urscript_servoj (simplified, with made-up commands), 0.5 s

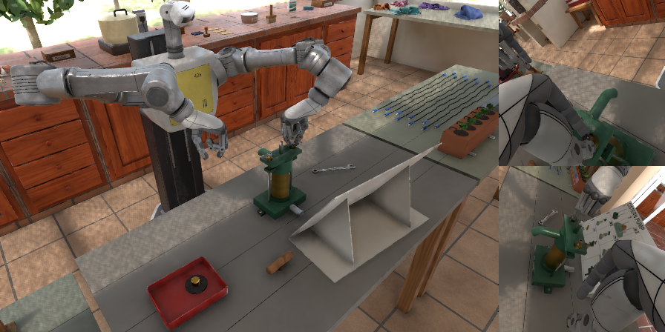R joints 107 82 -86 114 119 -54 -8, 597 -225 264, 0 0 -100, 51 86 0, 11, tips 15 31 134, 16 70 135, 7 47 80, -11 43 71. L joints 96 41 -67 73 132 -85 -64, 659 37 224, 1 -1 -100, 48 88 0, 0, tips 17 -39 134, 17 -63 136, 7 -49 68, -11 -46 60. Torso joints 595. Base. Camera 1269 -652 765, -63 53 -57, 65 76 -3
right: servoj([1.8592, 1.4249, -1.5080, 1.9897, 2.0853, -0.9354, -0.1397])
right: rq_move(228)
right: set_thumb([0.015, 0.031, 0.134])
right: set_index([0.016, 0.070, 0.135])
right: set_middle([0.007, 0.047, 0.080])
right: set_ring([-0.011, 0.043, 0.071])
left: servoj([1.6770, 0.7158, -1.1763, 1.2668, 2.3065, -1.4777, -1.1141])
left: rq_move(254)
left: set_thumb([0.017, -0.039, 0.134])
left: set_index([0.017, -0.063, 0.136])
left: set_middle([0.007, -0.049, 0.068])
left: set_ring([-0.011, -0.046, 0.060])
set_torso([0.595])
set_base([0.000, 0.000, 0.0000])

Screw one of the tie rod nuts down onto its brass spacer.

right: servoj([1.8599, 1.4246, -1.5075, 1.9894, 2.0865, -0.9362, -0.1393])
right: rq_move(227)
right: set_middle([0.007, 0.047, 0.081])
left: servoj([1.7121, 0.5764, -1.1728, 1.0290, 2.3427, -1.7650, -1.4484])
left: set_thumb([0.018, -0.050, 0.130])
left: set_index([0.020, -0.047, 0.130])
left: set_middle([0.007, -0.048, 0.068])
left: set_ring([-0.011, -0.046, 0.061])
set_base([0.000, 0.000, 0.0008])
